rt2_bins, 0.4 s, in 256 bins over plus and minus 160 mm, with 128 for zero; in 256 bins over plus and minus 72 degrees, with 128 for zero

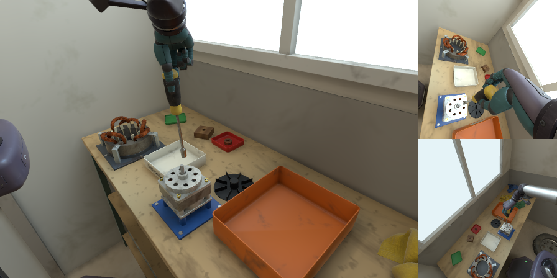R 471 -193 1198, 0 -1 -100, 55 83 -1, 24, tips 15 27 124, 24 67 126, 6 65 125, -10 43 56, -22 42 50. Base. Camera 221 -652 1360, 51 69 -51, 78 -62 -5

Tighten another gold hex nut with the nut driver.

0 103 101 108 128 128 167 229 128 128 128 128 128 128 128 128 128 128 128 128 128 128 128 128 128 128
